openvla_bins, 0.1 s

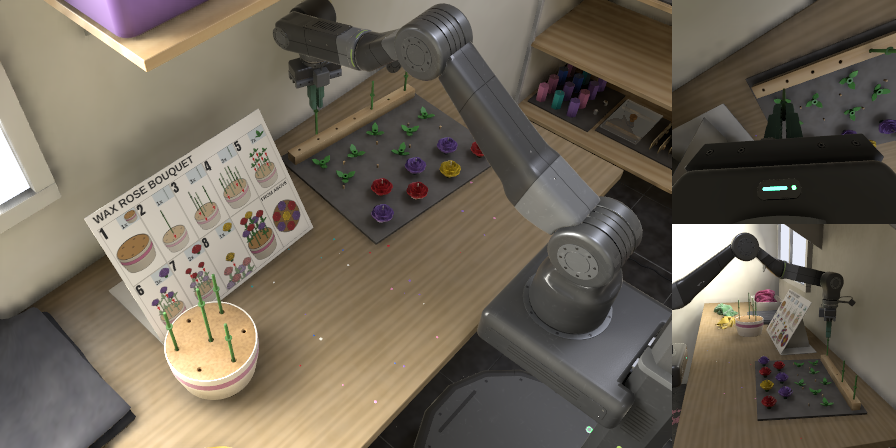R -47 -284 1575, 0 65 76, 90 -32 28, 5. Base. Camera 1988, 0 -65 -76

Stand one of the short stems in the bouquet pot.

125 131 110 128 129 130 10 128 128 128
